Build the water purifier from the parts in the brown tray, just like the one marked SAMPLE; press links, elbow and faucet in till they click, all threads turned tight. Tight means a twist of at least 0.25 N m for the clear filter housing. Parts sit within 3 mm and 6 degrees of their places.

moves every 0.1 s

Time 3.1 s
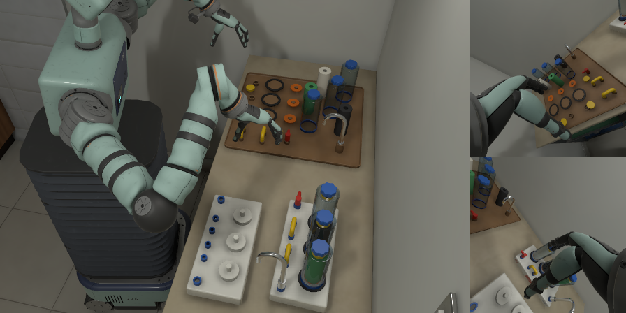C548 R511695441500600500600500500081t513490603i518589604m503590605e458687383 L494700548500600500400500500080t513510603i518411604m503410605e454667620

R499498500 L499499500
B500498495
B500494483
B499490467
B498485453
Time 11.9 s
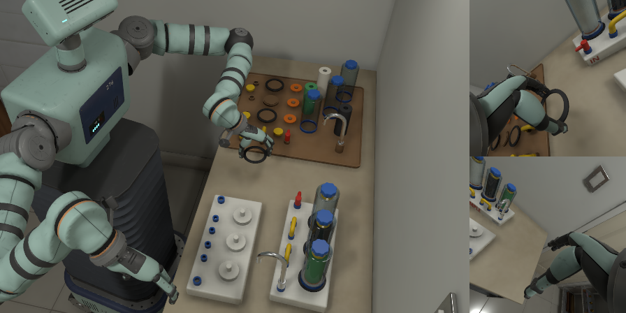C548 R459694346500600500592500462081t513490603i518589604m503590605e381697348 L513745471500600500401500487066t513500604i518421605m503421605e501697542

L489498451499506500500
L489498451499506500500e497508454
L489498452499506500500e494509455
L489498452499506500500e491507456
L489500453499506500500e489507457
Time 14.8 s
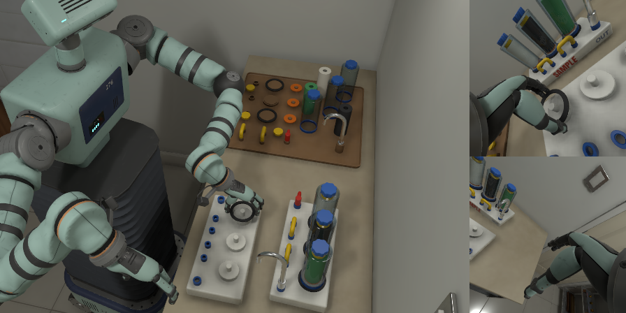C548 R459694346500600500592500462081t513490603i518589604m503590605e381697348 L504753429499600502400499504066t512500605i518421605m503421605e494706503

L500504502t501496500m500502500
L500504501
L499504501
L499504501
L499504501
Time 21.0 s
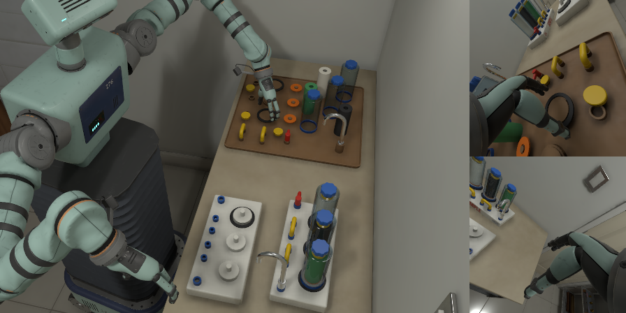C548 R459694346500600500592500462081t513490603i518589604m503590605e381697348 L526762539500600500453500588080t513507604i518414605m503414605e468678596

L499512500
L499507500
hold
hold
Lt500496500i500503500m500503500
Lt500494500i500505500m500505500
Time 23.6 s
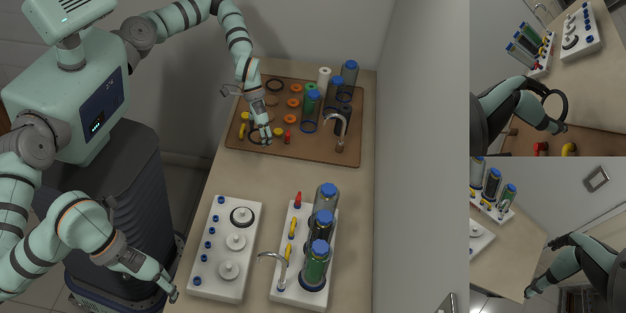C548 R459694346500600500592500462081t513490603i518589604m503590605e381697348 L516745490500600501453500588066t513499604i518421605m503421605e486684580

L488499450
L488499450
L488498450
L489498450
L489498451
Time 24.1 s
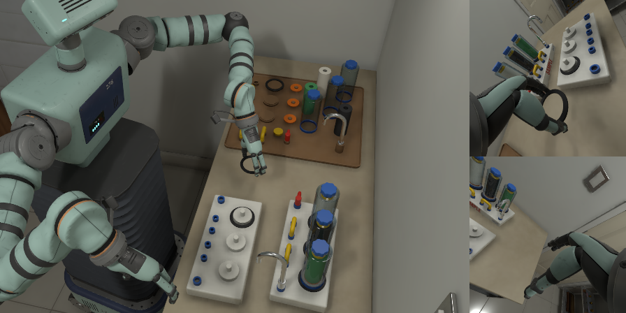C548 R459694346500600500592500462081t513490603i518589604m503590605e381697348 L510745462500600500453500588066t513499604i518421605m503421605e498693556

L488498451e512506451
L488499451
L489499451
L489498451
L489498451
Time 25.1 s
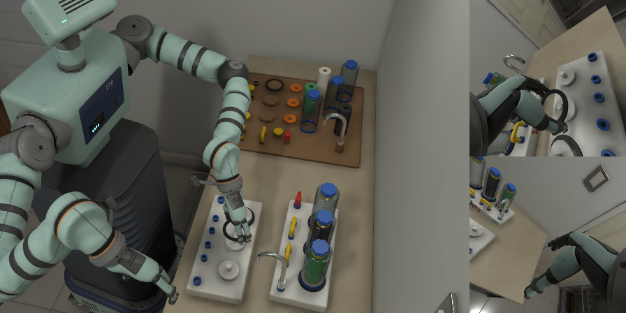C548 R459695345500600500592500462081t513490603i518589604m503590605e381697348 L499747409500600501454499589066t513499604i518421605m503421605e496698504

L499509496
L500502501
hold
hold
hold
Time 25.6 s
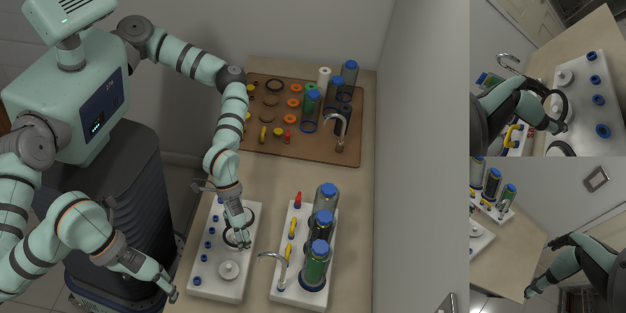C548 R459694346500600500592500462081t513490603i518589604m503590605e381697348 L499750408500600500454500589066t513499604i518421605m503421605e496700503

hold
hold
L500498503
hold
hold
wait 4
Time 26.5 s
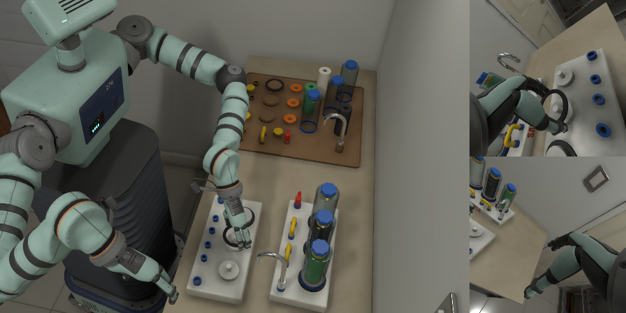C548 R459694346500600500592500462081t513490603i518589604m503590605e381697348 L499750408500600500454500589066t513499604i518421605m503421605e496700503

L499501502500500499500t499497501i499503501m501502500
L499504502501500498500
L499505502
L499504501
L499504501
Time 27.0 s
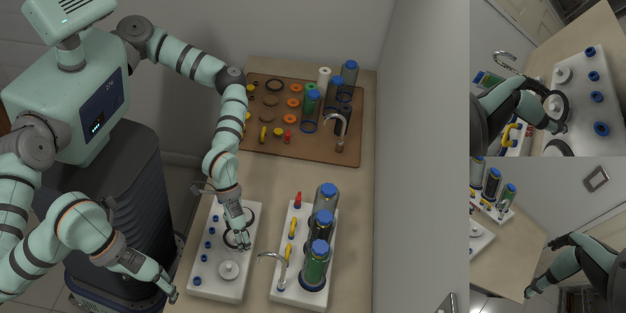C548 R459694346500600500592500462081t513490603i518589604m503590605e381697348 L499753408501600501454500589066t512500605i517421606m504421605e495701503

L499504501
L499504501
L499505502
L499505502
L499504501
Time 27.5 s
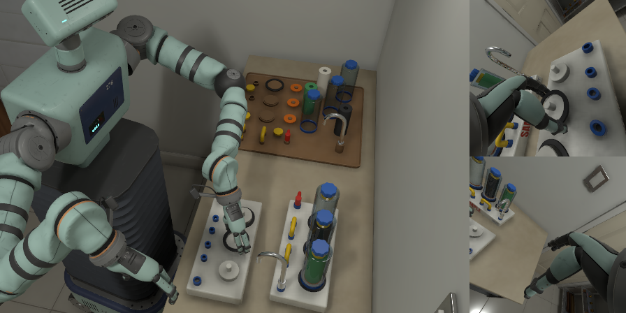C548 R459694346500600500592500462081t513490603i518589604m503590605e381697348 L499756408501600501454500589066t512500605i517421606m504421605e495703503

L500504501
L500504501
hold
L499499502t501496500i500502500m499501500
hold
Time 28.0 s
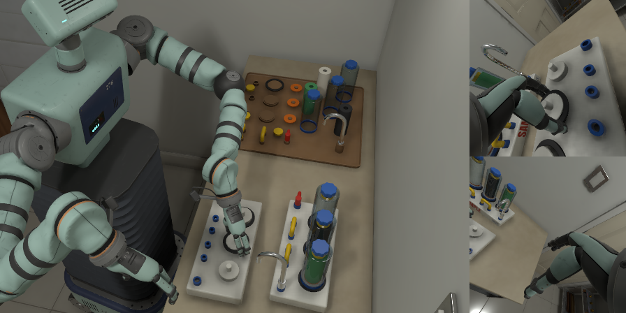C548 R459694346500600500592500462081t513490603i518589604m503590605e381697348 L499758408502600501454500589066t512500605i517421606m504421605e494705503

hold
L500500501
L500502501t500497500i500502500
L499502501t500499500i500501500
Lt500501500i500499500m500499500
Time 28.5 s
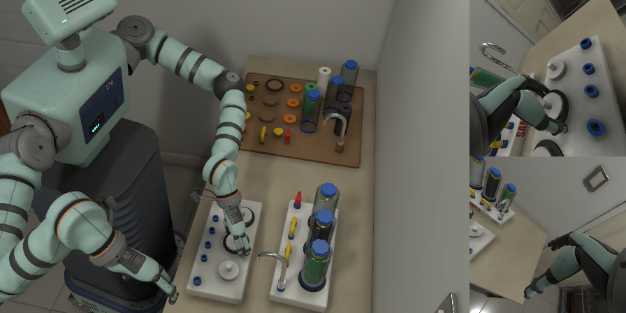C548 R459694346500600500592500462081t513490603i518589604m503590605e381697348 L499759408502600501454500589066t513500604i518421605m503421605e494705503

Lt500501500i500498500m500498500
Lt500502500i500498500m500497500
Lt500502500i500497500m500496500
Lt500503500m500495500
hold
Lm500496500
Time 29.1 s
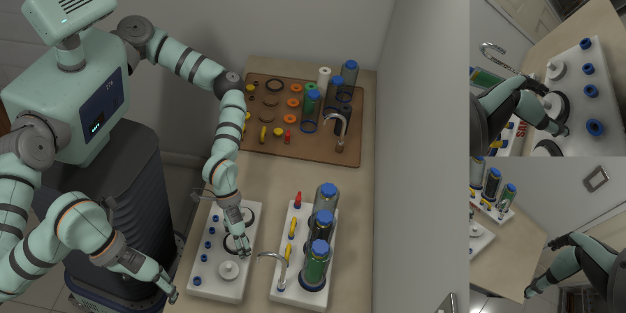C548 R459694346500600500592500462081t513490603i518589604m503590605e381697348 L499759408502600501454500589074t513504604i518417605m503417605e494705503

hold
Lm501497500
hold
L500496501
L500487502
L500478505500499500500t500502500i500498500m500499500
L503479521500495500500e509486516
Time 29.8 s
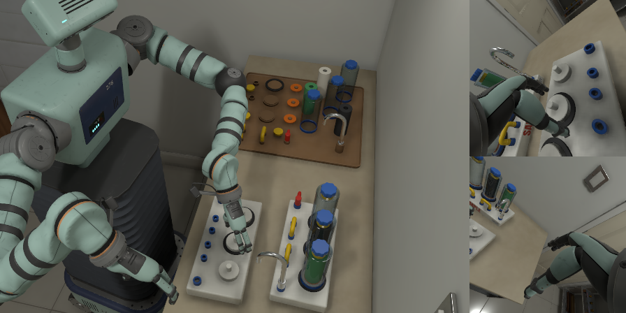C548 R459695345500600500592500462081t513490603i518589604m503590605e381697348 L499753410502600501452500588078t513506604i518415605m504414605e495703504

L507484538500490500500
L509491549499487500500m500501500
L510497553500487501500
L511499554501487501500
L510499554501486500500
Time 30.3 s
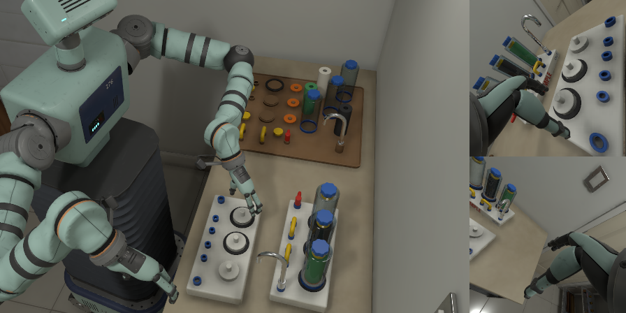C548 R459694346500600500592500462081t513490603i518589604m503590605e381697348 L505750437501600500433501574079t513507604i518415605m504415605e501700525

L510499554500486500500
L510499554500486500500
L510500555501486501500e497491542
L511499555501486501500
L511499554500486500500
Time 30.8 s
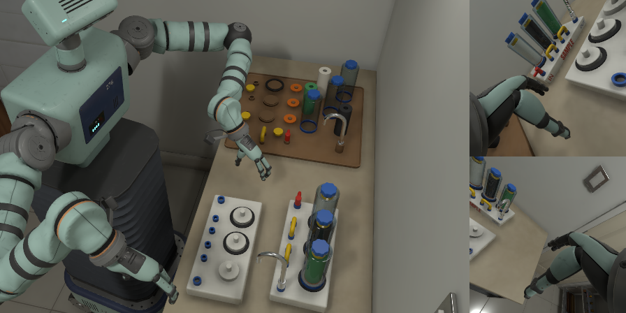C548 R459694346500600500592500462081t513490603i518589604m503590605e381697348 L511750466501600500416501554079t513507604i518415605m504415605e500696550

L511499554501485500500
L511499555501485500500
L510499554500486500500
L510500554500486500500
L511499554501486500500
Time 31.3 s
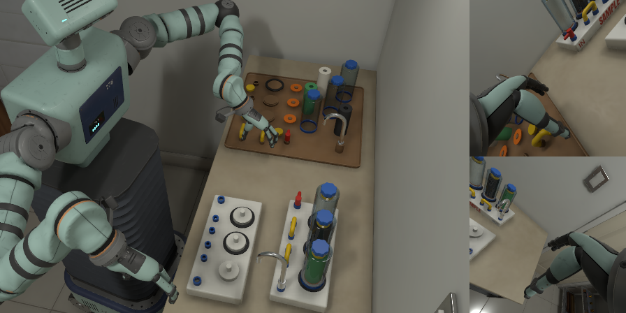C548 R459694346500600500592500462081t513490603i518589604m503590605e381697348 L516750492501600500405501532079t513507604i518415605m504415605e490690573

L511499553501486501500
L510499553500486501500
L510499553500486500500e476479524
L511499553501486499500e477477521
L510499553501487500500
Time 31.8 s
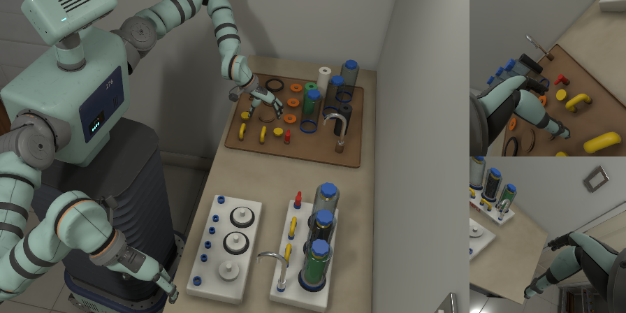C548 R459694346500600500592500462081t513490603i518589604m503590605e381697348 L523751522501600500400501506079t513507604i518415605m504415605e477678589

L510498553500487500500
L510499553500486500500
L511499553500486500500
L511498552500486500500
L510499552501486500500
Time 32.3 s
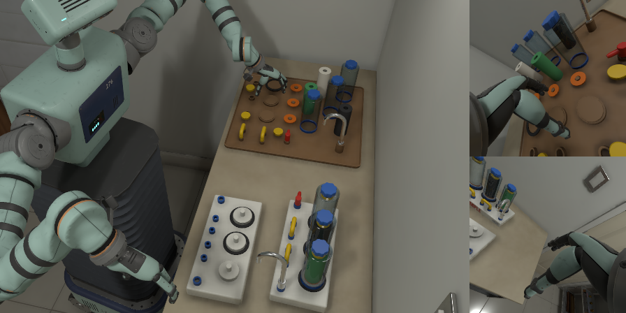C548 R459694346500600500592500462081t513490603i518589604m503590605e381697348 L530750554500600500403500477079t513507604i518415605m504415605e464668596

L510500553501486500500
L510501552500486500500
L509506550500487500500
L508511545500488499500
L505517528501493499500
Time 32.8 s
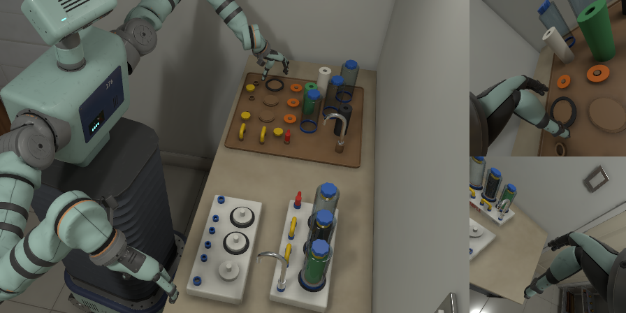C548 R459694346500600500592500462081t513490603i518589604m503590605e381697348 L535755580500600499411500455079t513507604i518415605m504415605e460666597

L502520511501497500500
L500513502
hold
L498499499
hold
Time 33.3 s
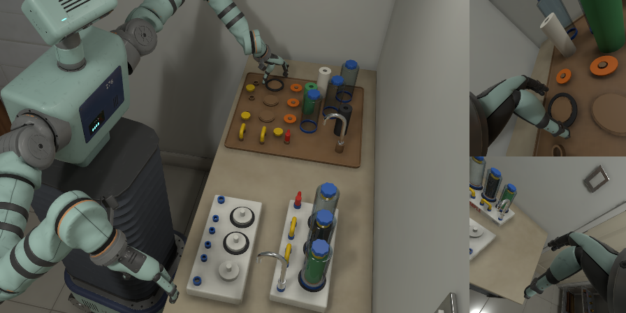C548 R459694346500600500592500462081t513490603i518589604m503590605e381697348 L535760581500600500412500453079t513507604i518415605m504415605e463669597

hold
hold
L500499499
hold
L499498499
hold
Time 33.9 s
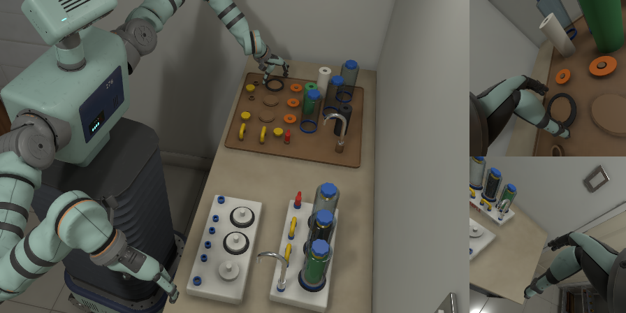C548 R459694346500600500592500462081t513490603i518589604m503590605e381697348 L536760581500600500412500453079t513507604i518415605m504415605e463670597

hold
hold
L499505500
L500511499
L500513500
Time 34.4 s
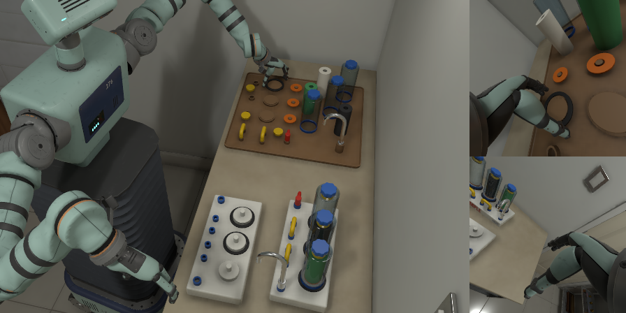C548 R459694346500600500592500462081t513490603i518589604m503590605e381697348 L536763580500600500412500453079t513507604i518415605m504415605e464671597

L500512500
L499506500
hold
hold
Lt500496500i500503500m500503500
Lt500494500i500505500m500506500
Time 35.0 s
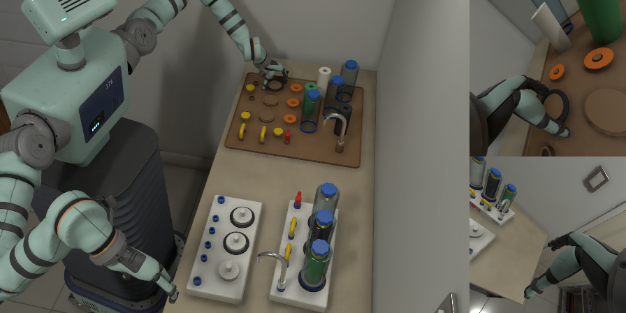C548 R459694346500600500592500462081t513490603i518589604m503590605e381697348 L536766581500600500412500453075t513505604i518417605m504416605e465674597

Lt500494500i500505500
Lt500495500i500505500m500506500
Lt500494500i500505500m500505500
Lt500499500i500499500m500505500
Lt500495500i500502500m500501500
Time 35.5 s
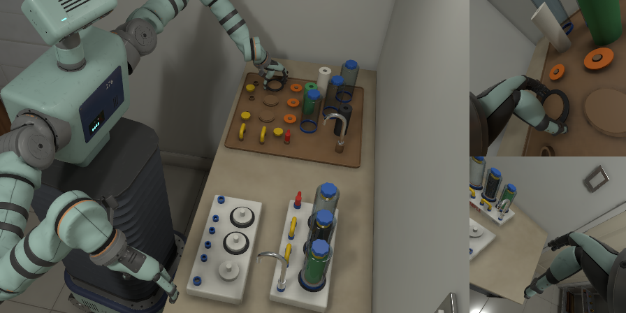C548 R459694346500600500592500462081t513490603i518589604m503590605e381697348 L536766581500600500412500453066t513501604i518421605m504422605e465674597

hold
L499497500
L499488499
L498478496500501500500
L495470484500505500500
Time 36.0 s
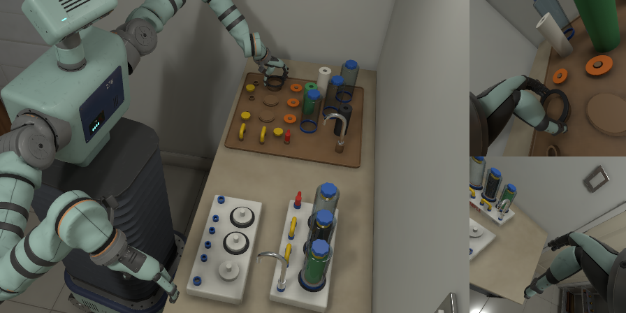C548 R459694346500600500592500462081t513490603i518589604m503590605e381697348 L535760579500600500411500455066t513500604i518421605m504421605e464671597

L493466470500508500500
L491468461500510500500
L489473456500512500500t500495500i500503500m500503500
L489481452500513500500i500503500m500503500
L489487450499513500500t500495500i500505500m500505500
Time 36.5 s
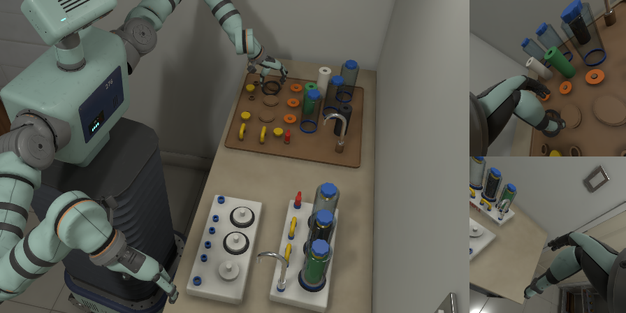C548 R459694346500600500592500462081t513490603i518589604m503590605e381697348 L531747558501600501404501473057t513494604i518425605m504424605e461666597

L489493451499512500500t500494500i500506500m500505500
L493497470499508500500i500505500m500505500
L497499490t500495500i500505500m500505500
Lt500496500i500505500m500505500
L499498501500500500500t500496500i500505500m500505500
